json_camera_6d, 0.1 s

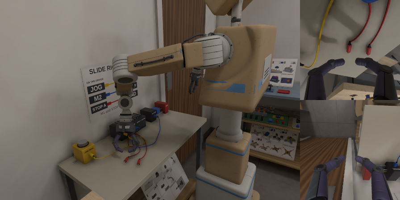R 312 -62 1337, -10 89 44, -62 29 -73, 26, tips 0 -21 146, 0 21 146. L -115 248 853, 0 100 -2, 98 -1 -18, 23, tips 0 20 130, 0 -20 131. Base. Camera 550, -6 -95 -32
{"right": {"position": [0.312, -0.062, 1.337], "rotation": [0.781, 0.339, -0.524, -0.616, 0.290, -0.732], "gripper": 0.026, "thumb": [0.000, -0.021, 0.146], "index": [0.000, 0.021, 0.146]}, "left": {"position": [-0.115, 0.248, 0.853], "rotation": [0.181, 0.019, 0.983, 0.983, -0.007, -0.181], "gripper": 0.023, "thumb": [0.000, 0.020, 0.130], "index": [0.000, -0.020, 0.131]}, "base": [0.000, 0.000, 0.000]}

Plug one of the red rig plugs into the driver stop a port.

{"right": {"position": [0.312, -0.062, 1.338], "rotation": [0.782, 0.339, -0.524, -0.616, 0.291, -0.732], "gripper": 0.026, "thumb": [0.000, -0.021, 0.146], "index": [0.000, 0.021, 0.146]}, "left": {"position": [-0.115, 0.271, 0.862], "rotation": [0.293, 0.022, 0.956, 0.955, 0.032, -0.293], "gripper": 0.023, "thumb": [0.000, 0.021, 0.130], "index": [0.000, -0.020, 0.131]}, "base": [0.000, 0.000, 0.000]}
